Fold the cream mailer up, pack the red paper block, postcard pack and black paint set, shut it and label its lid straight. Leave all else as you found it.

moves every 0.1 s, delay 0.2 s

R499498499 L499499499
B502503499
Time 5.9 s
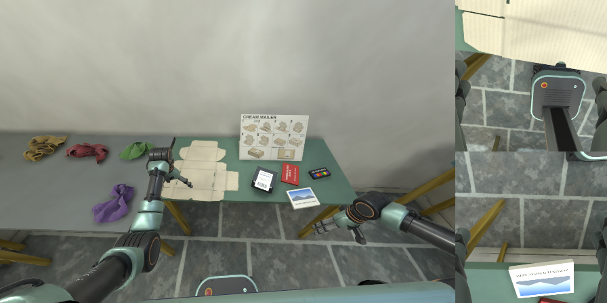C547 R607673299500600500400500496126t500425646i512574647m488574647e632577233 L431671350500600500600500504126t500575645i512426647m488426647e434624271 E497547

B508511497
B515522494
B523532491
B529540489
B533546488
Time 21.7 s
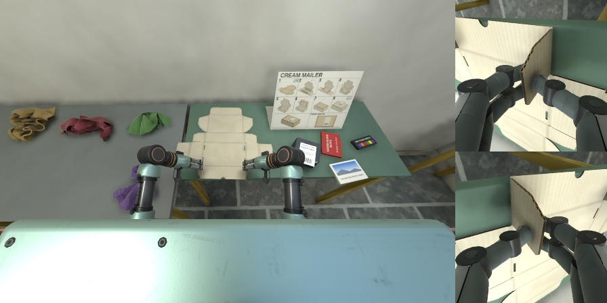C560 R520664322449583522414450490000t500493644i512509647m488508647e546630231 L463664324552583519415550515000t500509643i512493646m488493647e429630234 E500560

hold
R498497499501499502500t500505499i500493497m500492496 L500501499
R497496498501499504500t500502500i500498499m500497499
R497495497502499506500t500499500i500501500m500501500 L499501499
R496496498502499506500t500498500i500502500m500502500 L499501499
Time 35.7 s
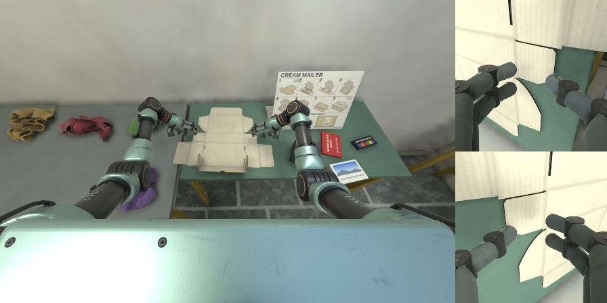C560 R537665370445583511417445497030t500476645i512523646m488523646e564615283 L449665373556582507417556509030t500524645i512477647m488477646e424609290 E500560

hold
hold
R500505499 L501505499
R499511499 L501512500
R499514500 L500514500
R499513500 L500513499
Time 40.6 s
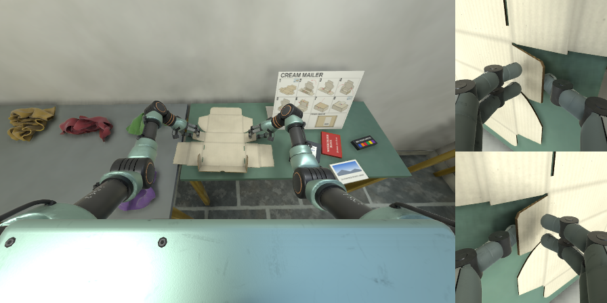C560 R533670371444582511417444498018t500482646i512517646m488517646e561614285 L452670374557582506418556509017t500517646i512483647m488483646e426608292 E500560

Rt500505500i500495500m500495500 Lt500494500i500505500m500505500
Rt500505500i500495500m500495500 Lt500494500i500505500m500505500
Rt500501500i500495500m500495500 Lt500499500i500505500m500505500
Ri500495500m500495500 L501499498i500500499m500505500
Ri500501500m500495500 Lt500500499i500500499m500505500
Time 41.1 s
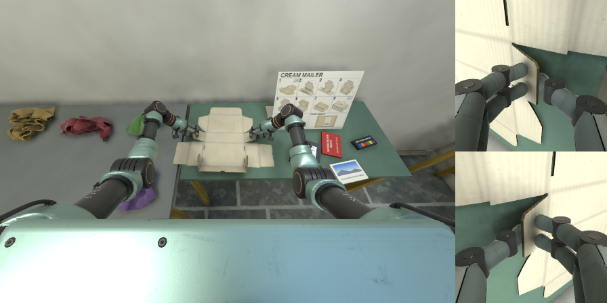C560 R533670371444582511417444498004t500489646i512511647m488510647e561614285 L452670374557582506418556509004t500510646i512489647m488490647e426608292 E500560

Rt500506498i500498499m500498499 Lt500495498i500503499m500501499
Rt500511496i500496498m500497498 Lt500490496i500507498m500503498
Rt500514494i500492496m500494496 Lt500486495i500510497m500506497
Rt500511495i500491496 Lt500487494m500508496
R497495499m500492496 L503495499500499501500t500489495i500510496
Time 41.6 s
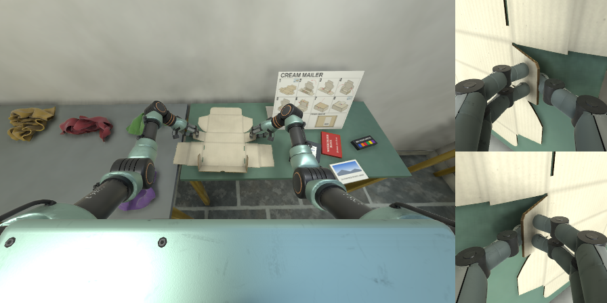C560 R533670371444582511417444498001t500490645i512510647m488507647e561614285 L452670374557582506418556509001t500510646i512490647m488492646e426608292 E500560

R491489500500500498500m500492497 L509489500500499502500
R486486500 L514486499500500502500i500510496
R483487500500500498500 L518487499500500502500
R481491500500500498500 L520491498500500502500
R480493499500500498500 L521494498501500503500
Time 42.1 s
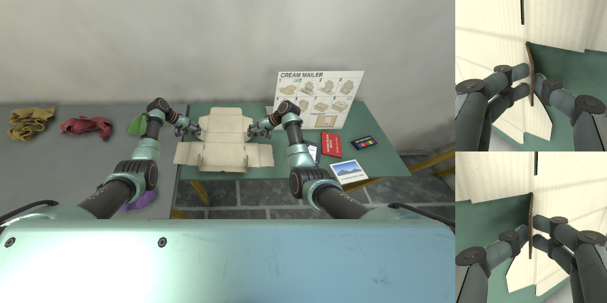C560 R529666371446584511416446498000t500492644i512508646m488507646e559614285 L457666374554584506416554509000t500507645i512491646m488492646e429609291 E500560

R483496499500500498500 L517497498
Rt500507497i500491496m500490495 L509499498t500493498i500510496m500510496
R497498499
hold
hold
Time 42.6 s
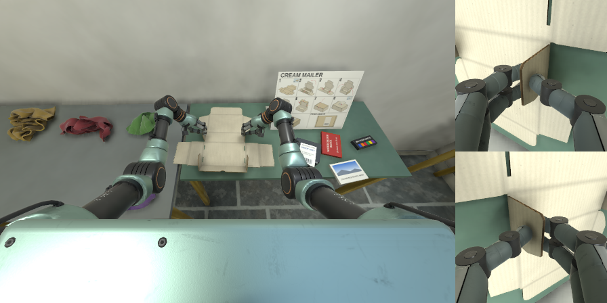C560 R522664372449585511414449498000t500493644i512509647m488508647e552614285 L464664374552585507414551509000t500506644i512491647m488491647e434611290 E500560

Rt500506498i500491496 L501500499
R498497499500500503500t500503499i500496498m500495497
R497496499500500505500t500499500i500501500m500501500 L500500499
R497495499501499506500t500498500i500502500m500501500 L499501499
R496495499501499506500t500497501i500502500m500502500 Lt500495498i500511494m500512494
R496495499500499505500t500496500i500503499m500503499 L499501499
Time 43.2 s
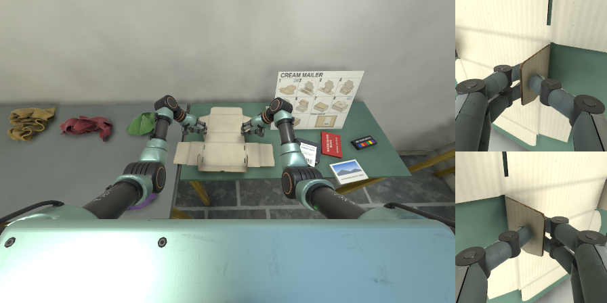C560 R521663371446584511416446498000t500493643i512510647m488510647e553614285 L464664374552585507414551509000t500506644i512491647m488491647e434611290 E500560

R495496499500499505500t500490501i500508499m500510499 L499501499
R489498499500500507500t500485501i500513499m500514499
R482502499500500508500t500484501m500511499
R478508499500499508500t500488500i500505500m500505500
R478513500500499508500t500493500
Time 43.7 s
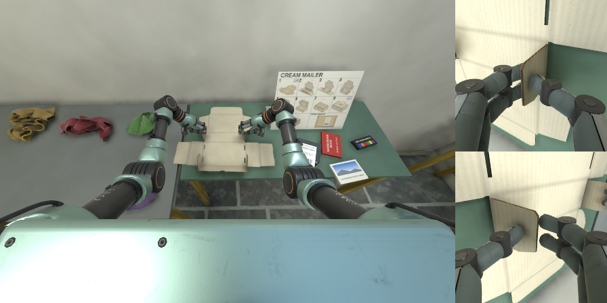C560 R517661371438577511422437497021t500480645i512518646m488519647e554614285 L463664374552585507415551509000t500506644i512491646m488491647e434611290 E500560

R483515499501499506500m500499500
R489514499501500503500t500499500
R495508499500500501500t500501500
Rt500501501
hold
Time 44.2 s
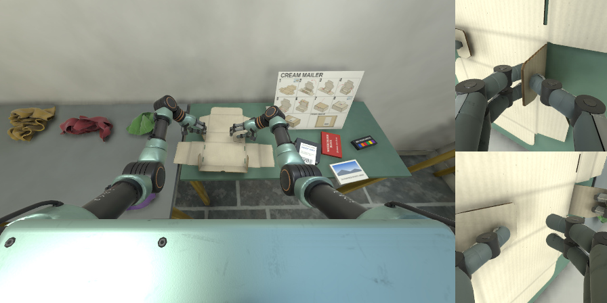C560 R507668372429569510430429495036t500470645i512523646m488524647e552612287 L463664374552585507415551509000t500506644i512491646m488491646e434611290 E500560

Rt500500502
Lt500496499i500509496m500509496
L502498499499500498500t500499500i500503499m500503499
L505496499499501496500t500501500i500499500m500499500
R499501498 L506495499500501495500t500502500i500498500m500498500
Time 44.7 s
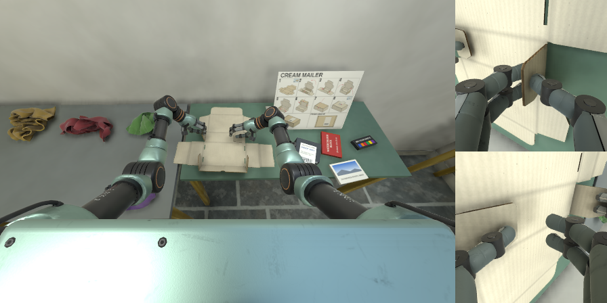C560 R507668372429569510430429495031t500475645i512523646m488523647e551611288 L463664374552585507415551509000t500506644i512491646m488491646e434611290 E500560

L506494499500501494500t500503500i500497500m500497500
L506494499500501494500t500503499i500496499m500496499
L507494499500501494500t500513499i500488499m500488499
Rt500496501 L513498498500501494500t500515500i500490500m500489500
L519502498500500493500t500515500m500492500
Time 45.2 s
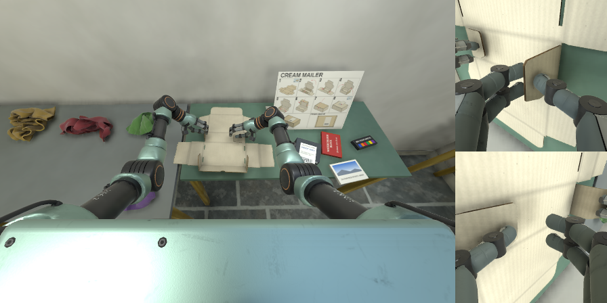C560 R507668372429569510430429495030t500476645i512523646m488523647e551611288 L466662374559580505420559510007t500512645i512487647m488488647e433610291 E500560

L523508498500500492500t500510500
L523513498500501491500t500506500m500499500
L518515498500501494500t500503501i500499500
L511513499500500497500t500500501
Rt500495501 L505508498t500498501
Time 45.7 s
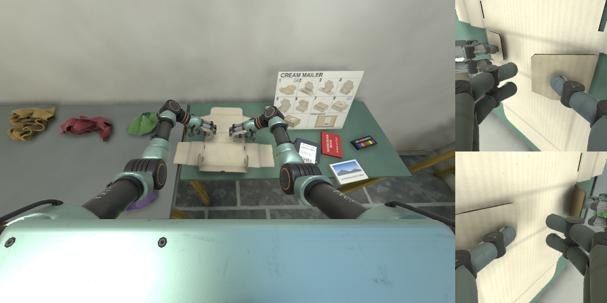C560 R507668372429569510430429495031t500475645i512523646m488523647e551611288 L477665373570571504429570511035t500530644i512478647m488477646e436609292 E500560

L501503498t500498501
Rt500495502
Lt500500501
Lt500501502
R501500498 L500498498
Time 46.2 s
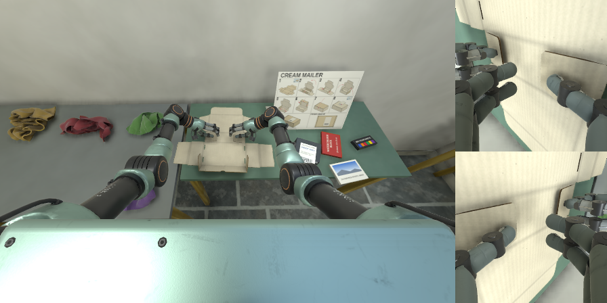C560 R507668372429569510430429495031t500475646i512523646m488523647e551611288 L479668373572569504431571511030t500525645i512477647m488477646e437608294 E500560

R506491498500501498500 L496489499500500502500
R514481498499501496500t500496501 L489480499500500505500
R522479498498501492500 L480478499498500509500
R527484498496501487500t500501499 L475484500496500513500
R523494498491499484500t500503498 L478494501492501516500t500499499
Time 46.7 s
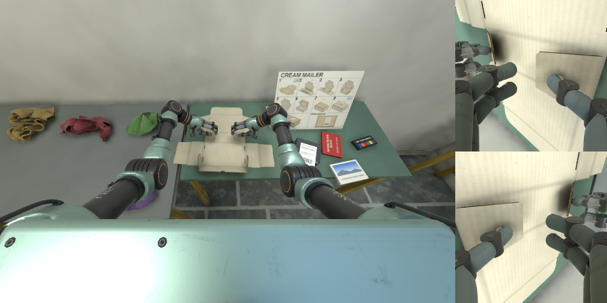C560 R511663371432573510427432496035t500471647i512523646m488523647e552613286 L476663373568573504427568510031t500526647i512477647m488477646e436609291 E500560

R518501501486498482500t500504498 L482502502488501519500
R513505501486498483500t500503499 L487505502488501518500
R512505500488499484500t500502500 L489505501489502517500
R509502498491499488500 L492502498492502512500
L496498497497501506500
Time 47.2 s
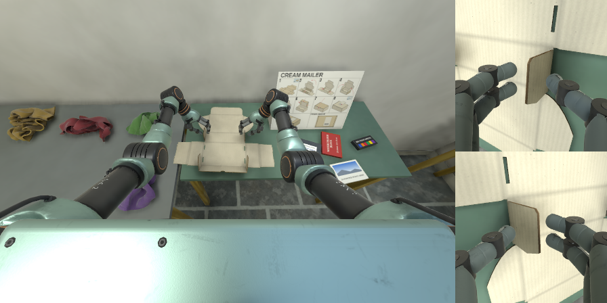C560 R522663371457590492410457506031t500475645i512523646m488523647e551605294 L465663374542590488410543502030t500525646i512477647m488477646e438600300 E500560

R501498497499500499500 L499498497499500502500
hold
R500499499
hold
hold
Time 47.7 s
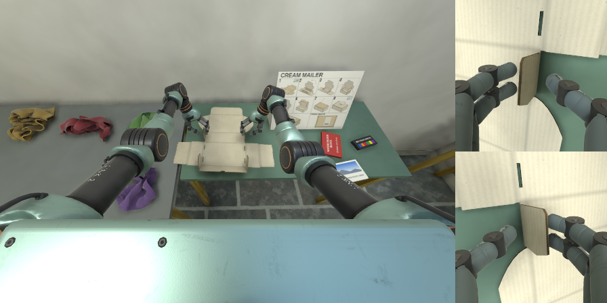C560 R524664371463592486407464508030t500476645i512523646m488523647e550599300 L463664374535592483406535501030t500525646i512477647m488477646e440591306 E500560

hold
hold
R500498497 L500498495
hold
R500499497
hold
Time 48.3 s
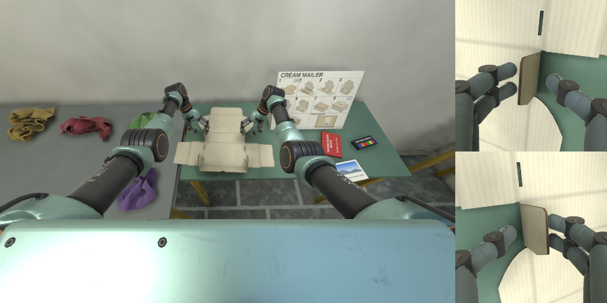C560 R524664371463592486407464508030t500476645i512523646m488523647e550599299 L463664374535592483406535501030t500525646i512477647m488477646e440592306 E500560

hold
Rt500504500i500497500m500496500 Lt500495500i500504500m500504500
Rt500505500i500496500m500495500 Li500505500m500505500
Rt500505500m500495500 Lt500495500i500505500
Rt500505500i500496500m500495500 Lt500494500i500505500m500505500
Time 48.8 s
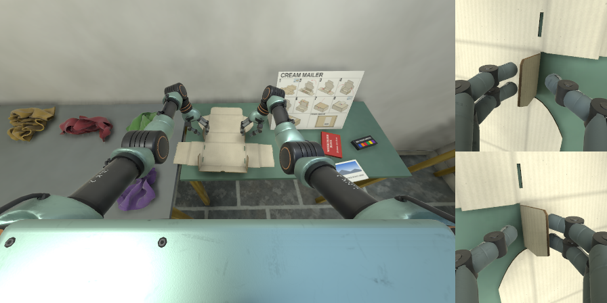C560 R524664371463592486407464508027t500478645i512522646m488522647e550599299 L463664374535592483406535501026t500522646i512479647m488479646e440593305 E500560

Rt500505500i500496500m500495500 Lt500495500i500505500m500505500
Rt500505500i500496500m500495500 Lt500495500i500505500m500505500
Rt500505500i500496500m500495500 Lt500495500i500505500m500505500
Rt500505500i500496500m500495500 Lt500495500i500505500m500505500
Rt500505500i500496500m500495500 Lt500495500i500505500m500505500
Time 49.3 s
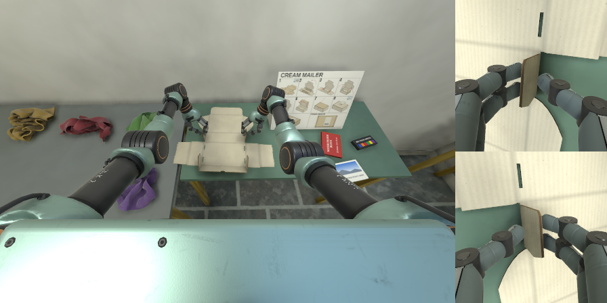C560 R524664371463592486407464508013t500485645i512516646m488515647e550599299 L463664374535592483406535501011t500515646i512486647m488486646e440593305 E500560

Rt500505500i500496500m500495500 Lt500495500i500505500m500505500
Rt500505500i500496500m500495500 Lt500495500i500505500m500505500
Rt500505500i500496500m500495500 Lt500499500i500505500m500505500
Rt500499500i500496501m500500499 Lt500491496i500507497m500507497
Ri500498500 Lt500482490i500513493m500513493
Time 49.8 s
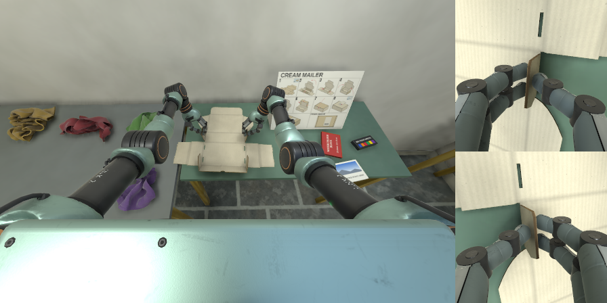C560 R524664371463592486407464508001t500492646i512511646m488509647e550599299 L463664374535592483406535501000t500509646i512491647m488491647e440593305 E500560

Rt500510495i500494497m500491496 Lt500474484i500518490m500518490
Rt500521490i500488494m500484494
R500498498501500500500t500527485i500483491m500479491 L500498498501500500500i500518491m500518491
R500498498505500500500t500524485 L500497497505499500500t500476486
R499498497509500500500t500523486m500479490 L500497496509499499500
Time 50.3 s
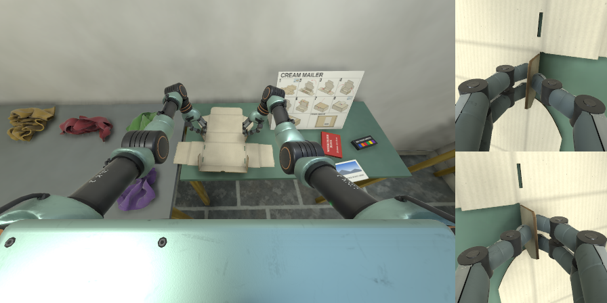C560 R524664371463592487407464508000t500494645i512509646m488508647e550599299 L463664374535592483406535501000t500507645i512493646m488493646e440593305 E500560

R499498496511500500500i500483491m500479489 L499498495511499499500
R498498497513501500500 L499498495513498499500
R498499497516501500500 L499498495517498499500
R498499497519500500500 L499498495520498499500
R498499496521500500500 L498499495521498499500
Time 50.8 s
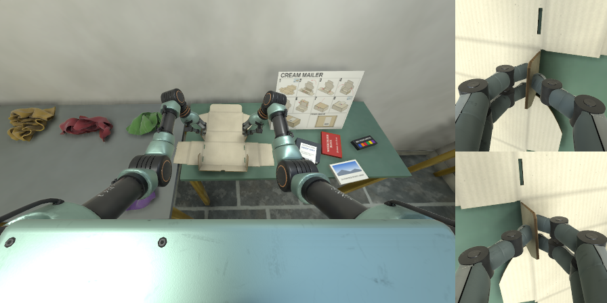C560 R523663371464593505407464502000t500494645i512508646m488508647e548610289 L463663373536593502407536505000t500507645i512493646m488493646e440607294 E500560

R498500497521500500500 L498499494521499499500
R498500497521499501500 L498500494521499498500
R498501498521499501500 L499501495521499498500
R498502498522498501500 L499502495521499499500
R498503498522498501500 L498503495522499499500m500519490
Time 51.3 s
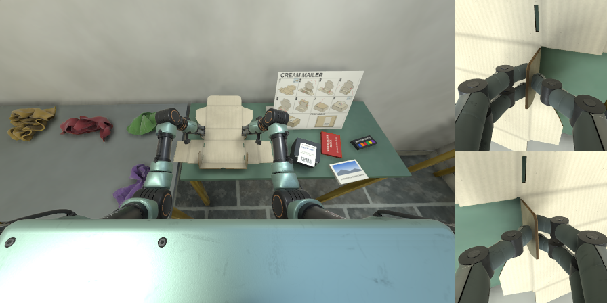C560 R523663370464585539407466487000t500494645i512508645m488508647e545622271 L462663371538585537407534516000t500507645i512493646m488493647e439622272 E500560

R498504498521498501500 L498504495522499499500
R497506498518496501500 L498506494519500500500
R497509496513494501500 L498509492513502500500
R498513493504493501500 L499512490504504500500
R497516491492494500500 L501516489491504500500
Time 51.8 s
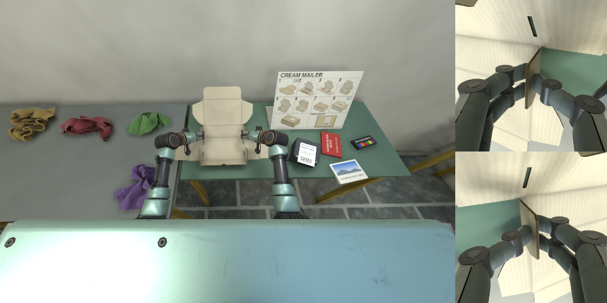C560 R521664370460565564408473471000t500495644i512509645m488508647e545628254 L460664369538565566408527527000t500507645i512493646m488493647e437629253 E500560

R496520491482496500500t500521488i500481491m500478489 L503519490482503499500
R496522493478499501500 L504522492479500497500t500478487i500520489m500520489
R498521494480501502500t500517491i500477488m500476487 L503521494480499497500t500481489i500522488m500522488
R499515497488501501500t500514493i500474486m500474486 L502515497487499498500t500484491i500524487m500525487
Lt500486493i500525486
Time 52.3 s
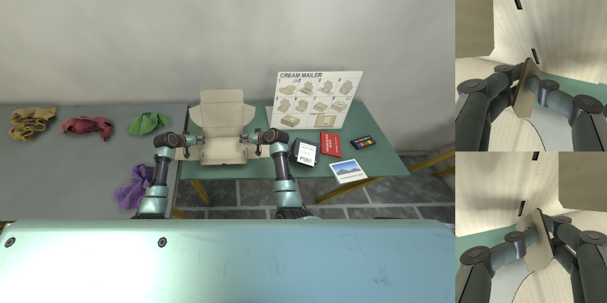C560 R520669367455575549411465471000t500500641i512513648m488510648e547627258 L461669365543574551410535524000t500502642i512490648m488490647e436629255 E500560

Rt500512495m500473486
hold
Lt500492496i500516492m500516493
Ri500473485 Lt500499499i500503499m500503499
Rt500511496 Lt500501500i500499500m500499500
L499506500t500503501i500498500m500498500
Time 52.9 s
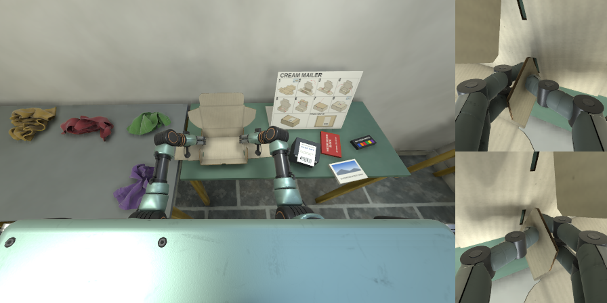C560 R520670366455577545411463474000t500500641i512513648m488511648e547627260 L462670364544577547410538522000t500502641i512490648m488489647e436628258 E500560

L500503500t500504501i500498499m500498499
L500501500t500508502i500494499m500495500
Rt500511496i500472484 L500498500t500521503i500486498m500487499
L500495499t500528503i500480499m500480500
L500489498t500531502i500477499m500476499
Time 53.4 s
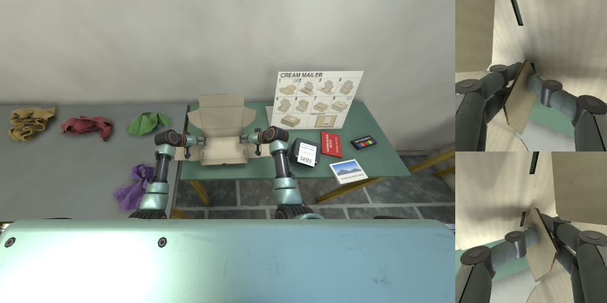C560 R520670365455577545411463474000t500499642i512513648m488510648e547627260 L462672363543578546410538521004t500506642i512485648m488485647e436628257 E500560

L500480497t500529501i500475500m500474500
Rt500510496i500472483m500473485 L500472496t500528500i500474499m500473499
L500468495498499499500m500481500
L499470495495496496500i500489499
Rt500509497 L498482495490492491500
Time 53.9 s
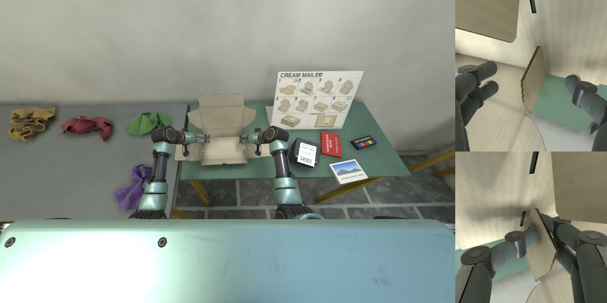C560 R520670365455577545411463474000t500499642i512513648m488510648e547627260 L462663362543578546410538521079t500549646i512453647m488452647e436628257 E500560

L497494495485488487500
L496498496483486486500
Rt500508498i500471482m500472485 L496500496484486486500
L496501496483486486500
L495501496483486487500
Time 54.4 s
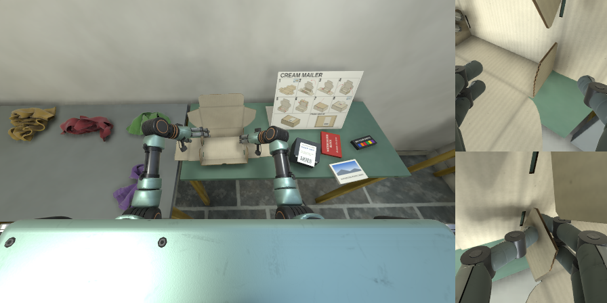C560 R520670365455577545411463474000t500499642i512513648m488510648e547627260 L461655359550579537416555496099t500559645i512442646m488442647e431627260 E500560

L493502496483486488500
L493503496483486488500
L493503496483486488500
L492503496484486489500
Ri500470481 L491504497483486490500
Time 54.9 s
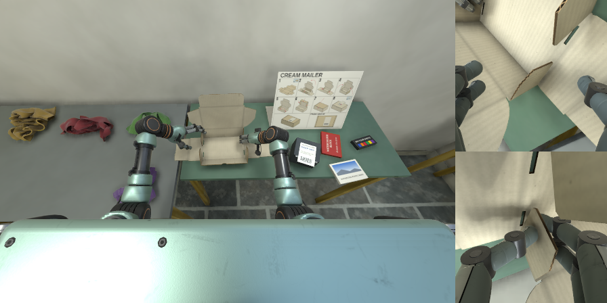C560 R520670365455577545411463474000t500499642i512512648m488510648e547627260 L458656357560576527438565455100t500559645i512442646m488442647e423625263 E500560

L491504497483487490500
L491504497483487490500
L490504498483486490500
L489504498483486490500
L489505498483486490500
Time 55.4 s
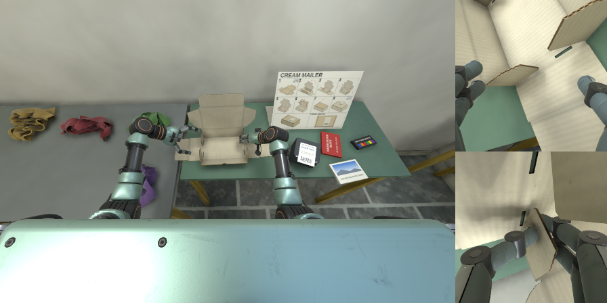C560 R520670365455577545411463474000t500499642i512512648m488510648e547627260 L453658355568570519466554423100t500559645i512442646m488442647e416623264 E500560

L489506499483487490500
L488506499482487490500
L487507499482486491500
L487507499483486491500
L487507499483487491500
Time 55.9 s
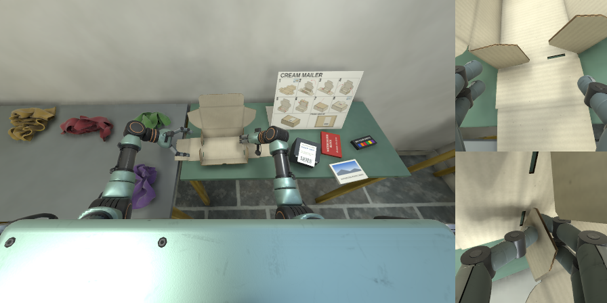C560 R520670365455577545411463474000t500499642i512512648m488510648e547627260 L447661354577562516498527404100t500559645i512442646m488442647e410621266 E500560

L490506500486490493500
L495503500492494496500
hold
hold
hold
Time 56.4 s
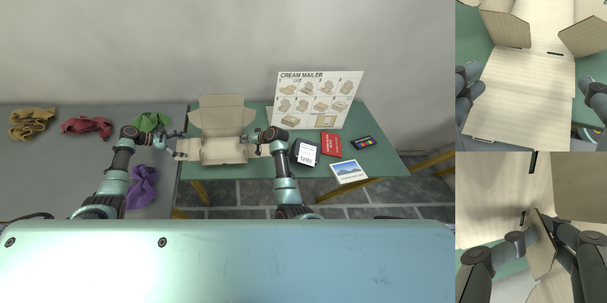C560 R520670365455577545411463474000t500499642i512512648m488510648e547627260 L441664354581556516520500402100t500559645i512442646m488442647e407619267 E500560

hold
hold
L501500501
L501501502
hold
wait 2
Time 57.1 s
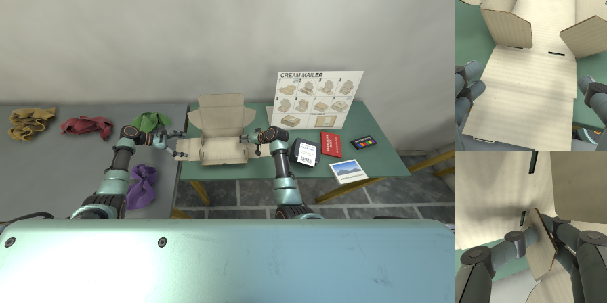C560 R520670365455577545411463474000t500499642i512512648m488510648e547627260 L441664354581556516520500402100t500559645i512442646m488442647e407619267 E500560

Lt500502500i500498500m500498499
Lt500511498i500489498m500489498
Lt500525493i500473493m500473493
Lt500537485i500466488m500463486
Lt500532483i500470486m500469485
Li500479487m500480487
Rt500509497m500472484 Lt500508492
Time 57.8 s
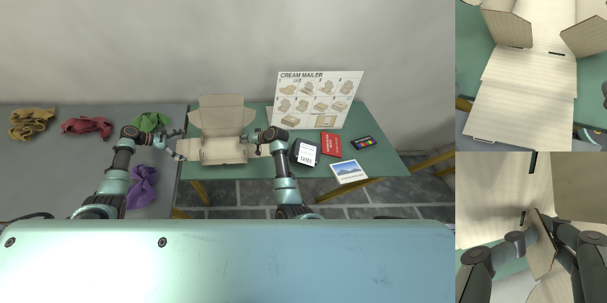C560 R520670365455577545411463474000t500499642i512512648m488510648e547627260 L441664354581556516520500402126t500589636i512413639m488412638e407619267 E500560

hold
hold
L511507496501498497500
R499507498 L523515492502497495500
L531519490502496494500
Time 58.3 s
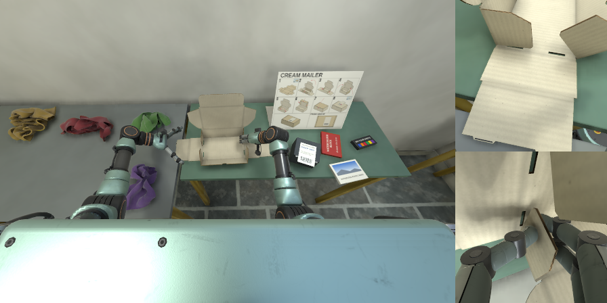C560 R520670365455577545411463474000t500499642i512512648m488510647e547627260 L442665354581556517520500402126t500602626i512398629m488399629e407619267 E500560

R499507498 L534517491501496494500
L533512495501498496500
L528505500
L520501504500500500500
R498506498 L515500507
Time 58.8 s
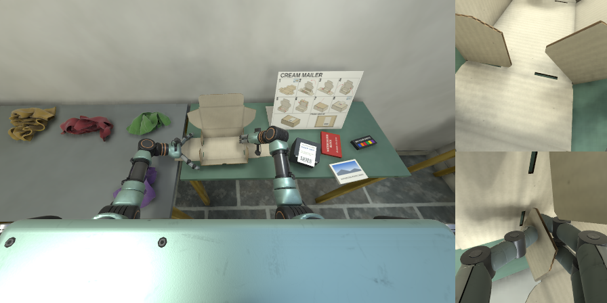C560 R520670366455577545411463474000t500499642i512512648m488510647e547627260 L459673351585547523525501403126t500602626i512398629m488399629e416624261 E500560

L509498511
L503497512500502500500
L503496510500505500500
L506497506500507500500
L508498503500508500500
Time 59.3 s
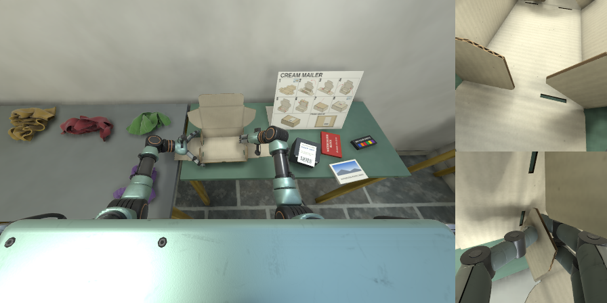C560 R520670366455577545411463474000t500499642i512512648m488510647e547627260 L464672355586547520523500403126t500602625i512398629m488399629e421624266 E500560

R498506498 L508498502500508500500
L508498502500508500500
L507498501500507500500
hold
R498506497 L504499500
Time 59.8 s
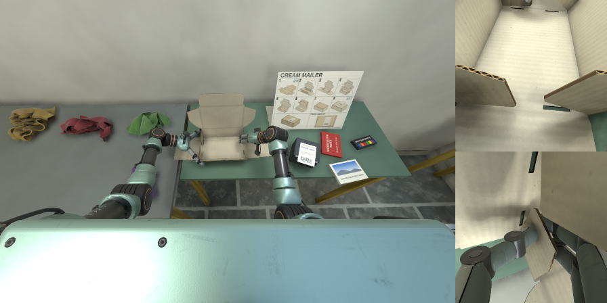C560 R519670366455577545411463474000t500499642i512512648m488510647e547627260 L468672356588547507507500400126t500602625i512398629m488399629e424620276 E500560

L504500499500501501500
hold
L504499499
Lm500505503
L503499500m500513508
L502499500m500513508
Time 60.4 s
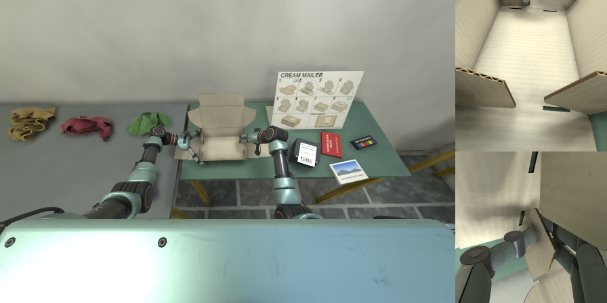C560 R520670365455577545411463474000t500498642i512512648m488510647e547627259 L468672356588547506506500400126t500602625i512397628m488399630e424619277 E500560

L501498500m500512508
L500498500t500495504i500504503m500501500
L500498500t500484511i500512509m500509505
L499498500t500472516i500521514m500519509
L499498500t500471515i500522514m500523510
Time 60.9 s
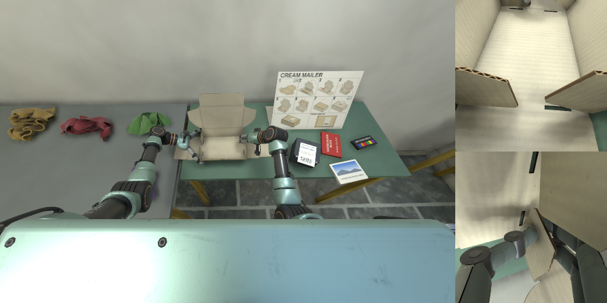C560 R519670365455577545411463474000t500498642i512512648m488510647e546627259 L467671356588547506506500400126t500601626i512399630m488409636e424619278 E500560

L500498500t500473512i500525512m500526509
L500498500t500473510i500527509m500529509
L500498500t500471510i500528509m500531509
L500498500t500468511i500524508m500534510
Rt500512495i500472482m500473484 L499499499t500465511i500522508m500535510
